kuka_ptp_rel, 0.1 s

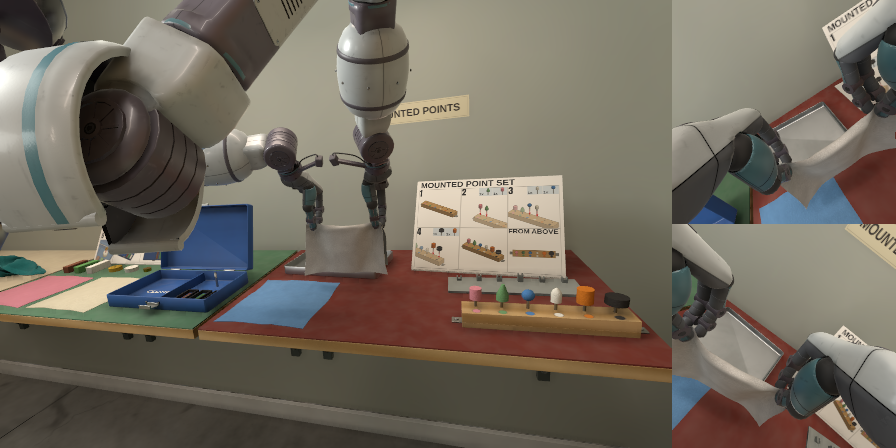R joints -3 147 -13 115 40 -8 110, 669 -464 194, 1 0 -100, 99 -12 1, 0, tips 23 49 152, 31 66 154, 7 59 154. L joints 111 3 -88 92 52 -85 80, 695 -280 194, -1 1 -100, -98 18 1, 0, tips 23 -51 151, 29 -70 153, 6 -62 154. Torso joints 476. Base. Camera -324 -478 412, 97 12 -21, 11 -99 -9

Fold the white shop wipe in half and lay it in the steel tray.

R: PTP_REL {A1 -1.19, A2 -0.03, A3 3.88, A4 0.56, A5 4.99, A6 -4.34, A7 -1.99}
L: PTP_REL {A1 0.06, A2 2.63, A3 0.22, A4 0.23, A5 1.04, A6 2.77, A7 -4.05}
SET_torso({t1 -1.4})
